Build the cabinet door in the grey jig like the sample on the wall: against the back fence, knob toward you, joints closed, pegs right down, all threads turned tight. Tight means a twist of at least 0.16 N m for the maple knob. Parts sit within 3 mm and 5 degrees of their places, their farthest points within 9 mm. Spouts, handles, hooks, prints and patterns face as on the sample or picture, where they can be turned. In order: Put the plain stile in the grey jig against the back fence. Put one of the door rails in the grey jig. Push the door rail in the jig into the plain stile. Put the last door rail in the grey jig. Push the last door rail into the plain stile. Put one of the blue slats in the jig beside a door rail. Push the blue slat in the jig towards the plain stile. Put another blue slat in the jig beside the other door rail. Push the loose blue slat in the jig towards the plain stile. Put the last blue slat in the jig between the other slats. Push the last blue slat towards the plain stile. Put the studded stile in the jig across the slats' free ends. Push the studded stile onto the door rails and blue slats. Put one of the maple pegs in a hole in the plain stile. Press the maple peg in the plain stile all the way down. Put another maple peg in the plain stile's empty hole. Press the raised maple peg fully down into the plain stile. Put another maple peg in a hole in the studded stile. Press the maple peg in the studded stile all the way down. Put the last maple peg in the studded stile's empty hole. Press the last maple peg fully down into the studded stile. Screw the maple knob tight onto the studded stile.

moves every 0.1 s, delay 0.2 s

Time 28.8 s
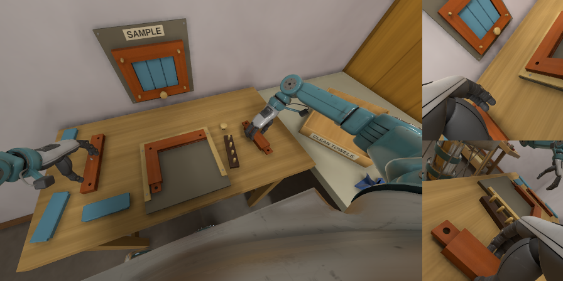C555 R548627344500600500410500457039t516519624i521573625m503573625e602571297 L403607300501600500497500400075t515498624i521408626m504408625e379580210

R486467492500501500500e506487502
R472476483499502500500
R460489476499503501500
R454497473500503501500
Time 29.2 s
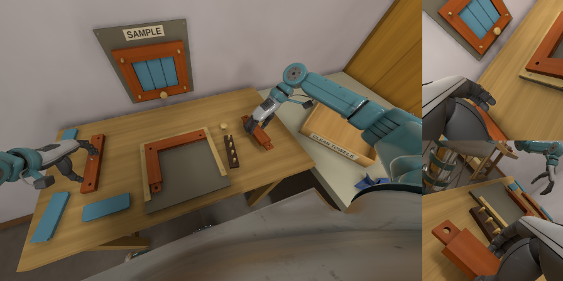C555 R542616341500600500409500458039t516519624i520573625m504573625e604567298 L402607300501600500497500400075t515498624i521408626m504408625e379580210

R453499472500504500500
R453499472500504500500
R453499472500503501500
R453499472500503501500
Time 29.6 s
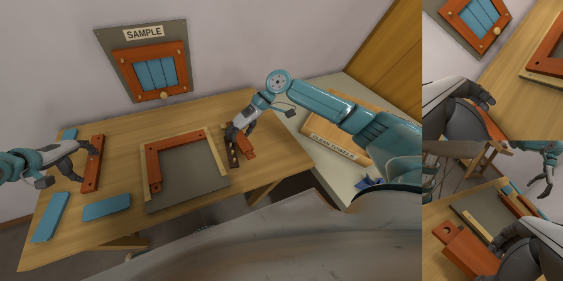C555 R519616328501600500407501464039t516519624i520573625m504573625e599572299 L403607300501600500497500400075t515498624i521408626m504408625e379580210

R454500472500504500500
R458503475500504500500
R464508478t501534489
R478514487499501501500
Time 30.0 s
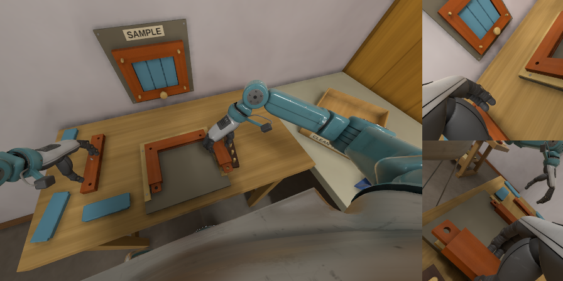C555 R500617317501600500405501469039t516519624i520573625m504573625e589578302 L403607300501600500497500400075t515498624i521408626m504408625e379580210

R492517495
R499512499
hold
hold
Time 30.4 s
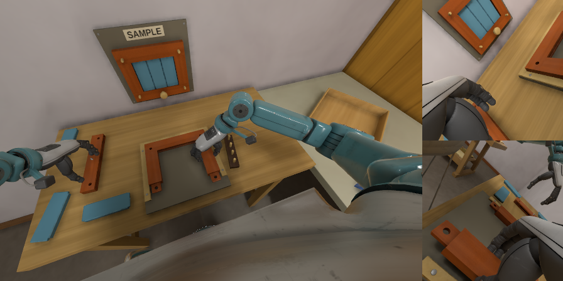C555 R496622314500600499405500469039t515519624i520573625m504573625e584582301 L403607300501600500497500400075t515498624i521408626m504408625e379580210

hold
R501504500502501500500
R502508499
R502510499502500500500
R501510501
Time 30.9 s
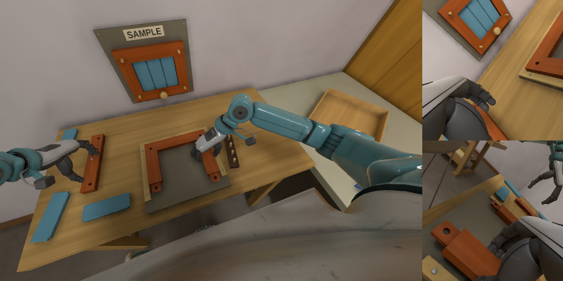C555 R496624314500600501405500470039t514519624i520573625m504573625e585583300 L403607300501600500497500400075t515498624i521408626m504408625e379580210

R500506503
R500503506
R500500508
R499500510
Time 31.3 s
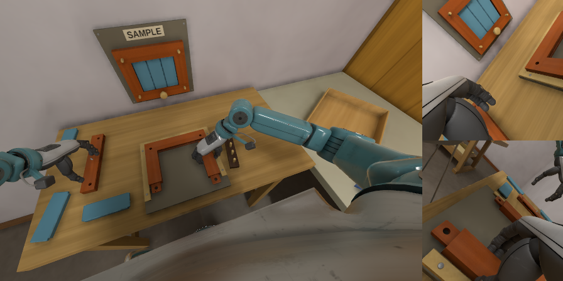C555 R497627315500600502405501470039t514519624i520573625m504573625e585584299 L403607300501600500497500400075t515498624i521408626m504408626e379580210

R498500511
R498500511500499500500
R498500511
hold
